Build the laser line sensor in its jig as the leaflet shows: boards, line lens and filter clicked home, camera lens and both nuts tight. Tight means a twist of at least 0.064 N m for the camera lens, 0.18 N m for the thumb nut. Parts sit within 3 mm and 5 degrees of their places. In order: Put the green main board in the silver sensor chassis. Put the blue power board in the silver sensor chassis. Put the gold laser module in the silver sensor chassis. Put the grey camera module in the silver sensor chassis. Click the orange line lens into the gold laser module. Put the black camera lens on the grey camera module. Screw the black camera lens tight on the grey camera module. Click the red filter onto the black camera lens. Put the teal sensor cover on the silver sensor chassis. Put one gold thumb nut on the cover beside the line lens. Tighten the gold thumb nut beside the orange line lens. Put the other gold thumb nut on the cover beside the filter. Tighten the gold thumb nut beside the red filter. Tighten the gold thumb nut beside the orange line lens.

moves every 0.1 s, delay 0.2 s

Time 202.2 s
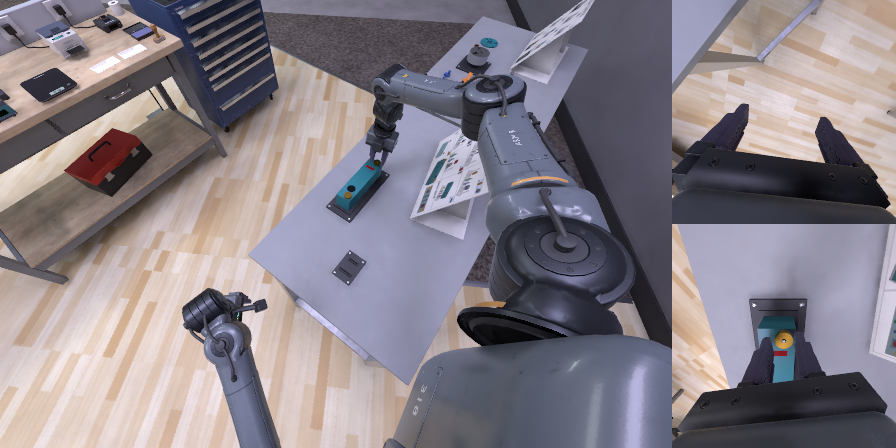C562 R535680411500600499589500455032e571582354 L434693275503600503505503400094e477648196

R505464465500467500540
R505475467499473500540
R504487473499481500540
R502495484499490500536
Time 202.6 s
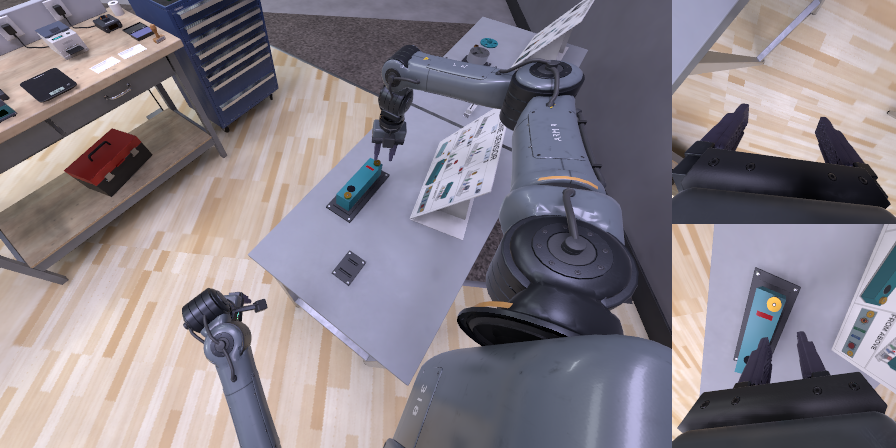C562 R537664399500600501600500497044e587574350 L434693275503600503505503400094e477648196

hold
hold
R499500500
hold
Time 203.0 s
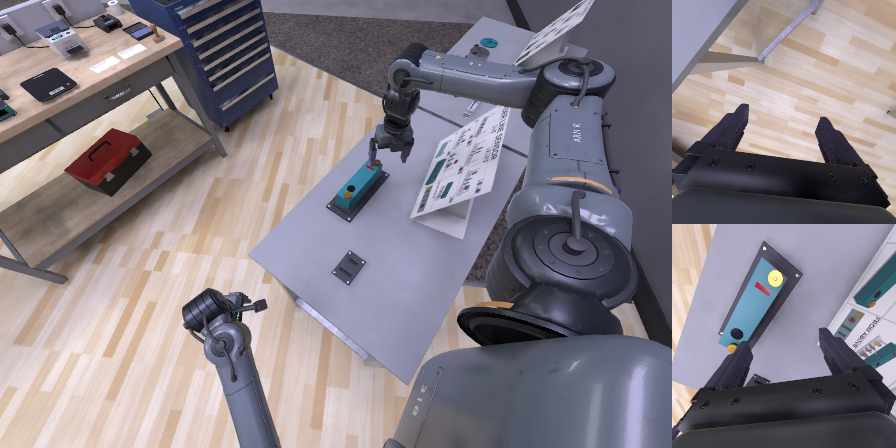C562 R538660392500600500599500514094e592572348 L434693275503600503505503400094e477648196

hold
hold
hold
hold
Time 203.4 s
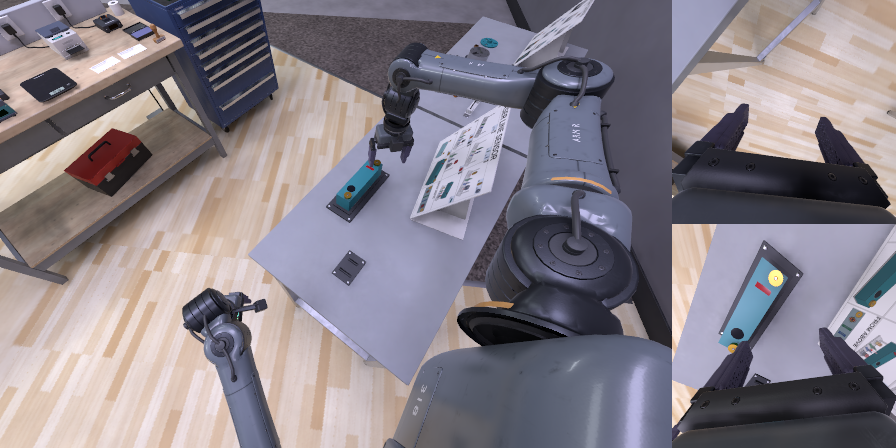C562 R538660392500600500599500514094e592572348 L434693275503600503505503400094e477648196

hold
hold
hold
hold
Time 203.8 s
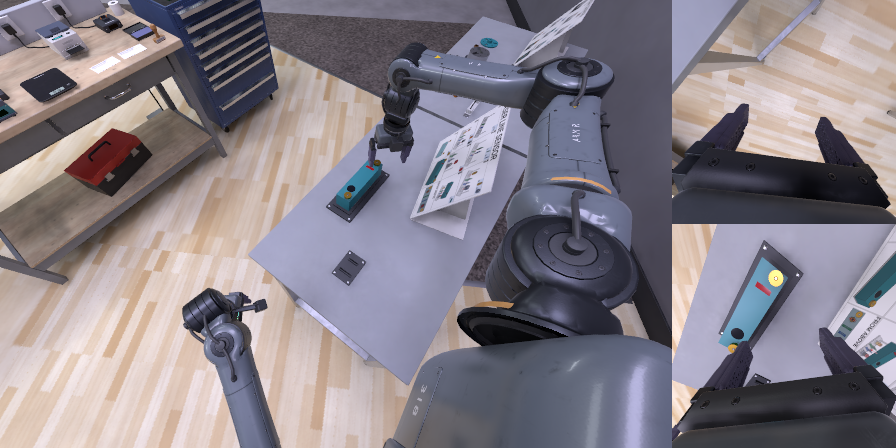C562 R538660392500600500599500514094e592572348 L434693275503600503505503400094e477648195

done
